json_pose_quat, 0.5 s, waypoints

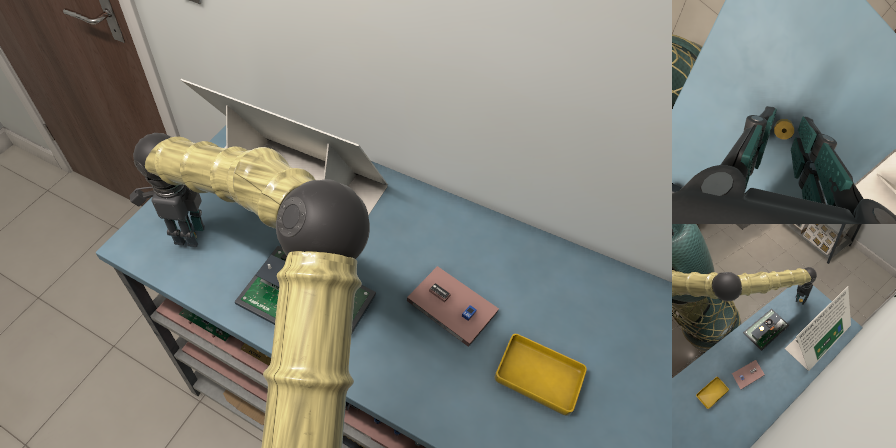R 767 194 30, 0 -1 -100, 100 4 0, 32. Base. Camera 129 -306 997, 59 15 -79, 22 -98 -3
{"arm": {"position": [0.767, 0.194, 0.030], "rotation": [0.001, 0.693, 0.720, -0.003], "gripper": 0.032}, "base": [0.000, 0.000, 0.000]}

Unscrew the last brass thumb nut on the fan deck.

{"arm": {"position": [0.744, 0.127, 0.089], "rotation": [0.002, 0.830, 0.557, -0.001], "gripper": 0.036}}
